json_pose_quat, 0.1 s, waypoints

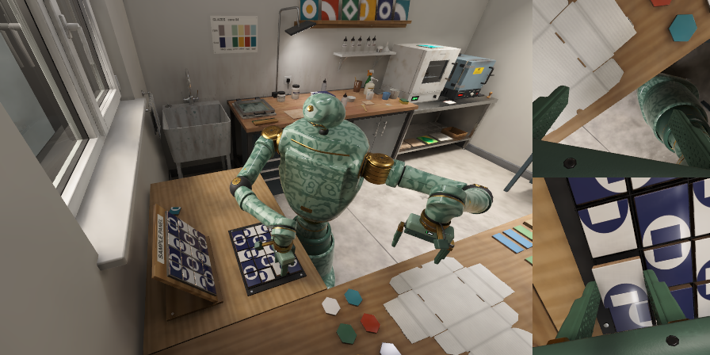R 499 39 41, 1 0 -100, -64 -77 -1, 49. L 346 425 229, 0 0 -100, 0 -100 0, 110. Base. Camera 993 249 847, -70 -40 -59, -51 86 2
{"right": {"position": [0.499, 0.039, 0.041], "rotation": [0.002, -0.941, 0.338, -0.003], "gripper": 0.049}, "left": {"position": [0.346, 0.425, 0.229], "rotation": [0.002, -1.000, 0.002, 0.002], "gripper": 0.110}, "base": [0.000, 0.000, 0.000]}

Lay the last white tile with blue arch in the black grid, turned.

{"right": {"position": [0.500, 0.039, 0.030], "rotation": [0.002, -0.941, 0.337, -0.002], "gripper": 0.039}, "left": {"position": [0.346, 0.425, 0.230], "rotation": [0.000, -1.000, 0.000, 0.000]}, "base": [-0.001, 0.000, 0.000]}
